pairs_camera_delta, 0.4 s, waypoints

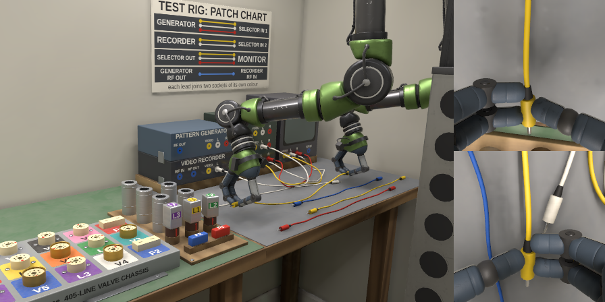R 404 82 1446, -10 94 34, -66 -32 68, 4, tips 0 -12 126, 12 9 129, -12 9 130. L 28 144 1113, -15 97 21, 66 25 -71, 4, tips 0 10 126, 12 -12 129, -12 -11 130. Base. Camera 413, 3 -98 -21

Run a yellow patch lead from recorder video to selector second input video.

R: position x=-3 y=-1 z=+0 rotation rx=+0.1 ry=-0.6 rz=+0.2 grip=-4 thumb thumb_x=+0 thumb_y=+9 thumb_z=-4 index index_x=+0 index_y=-8 index_z=-4 middle middle_x=+0 middle_y=-9 middle_z=-5 | L: position x=-1 y=-1 z=+2 rotation rx=+0.2 ry=+0.5 rz=+0.0 grip=-4 thumb thumb_x=+0 thumb_y=-9 thumb_z=-5 index index_x=+0 index_y=+7 index_z=-4 middle middle_x=+0 middle_y=+10 middle_z=-5 | base forward=+0 left=+0 turn_left=+0.0
